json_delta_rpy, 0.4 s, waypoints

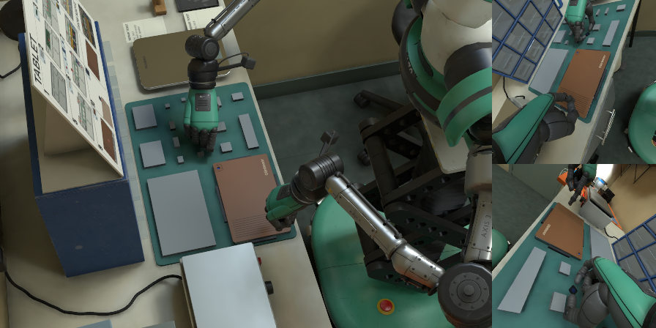R 510 -116 1, 0 1 -100, 15 99 1, 11, tips 18 29 106, 18 65 108, 6 43 74, -10 40 66, -21 39 60. L 368 165 73, -29 15 -94, -83 45 33, 0, tips 32 -78 95, 29 -110 122, 5 -41 64, -10 -38 59, -22 -37 55. Base. Camera 604 914 1370, -10 -57 -82, -99 15 1

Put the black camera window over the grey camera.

{"right": {"position": {"x": 0.0, "y": -0.1, "z": -0.5}, "grip": 0.03, "thumb": {"thumb_x": 0.0, "thumb_y": 5.0, "thumb_z": 0.0}, "index": {"index_x": 1.0, "index_y": -5.0, "index_z": -0.1}, "middle": {"middle_x": -0.3, "middle_y": 0.2, "middle_z": -0.4}, "ring": {"ring_x": -0.9, "ring_y": 0.1, "ring_z": 0.1}, "little": {"little_x": 0.4, "little_y": 0.0, "little_z": 0.0}}, "left": {"position": {"x": 0.0, "y": -0.2, "z": -0.2}, "thumb": {"thumb_x": -0.1, "thumb_y": 0.0, "thumb_z": 0.0}, "index": {"index_x": -0.1, "index_y": 0.0, "index_z": 0.0}, "middle": {"middle_x": 0.0, "middle_y": -0.2, "middle_z": -0.2}, "ring": {"ring_x": -0.5, "ring_y": 0.6, "ring_z": 0.2}, "little": {"little_x": 0.8, "little_y": 0.4, "little_z": 0.1}}}
